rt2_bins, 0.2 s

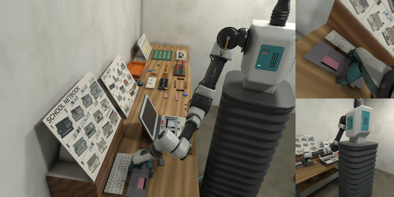R 466 -419 13, 0 -1 -100, 26 -97 1, 55, tips 15 -2 124, 15 93 126, 6 43 74, -10 40 66, -21 39 60. Base. Camera 1120 -148 810, -81 -31 -50, -38 93 3

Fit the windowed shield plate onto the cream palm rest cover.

0 128 128 128 128 128 128 128 128 129 128 128 127 128 128 128 128 128 128 128 128 128 128 128 128 128
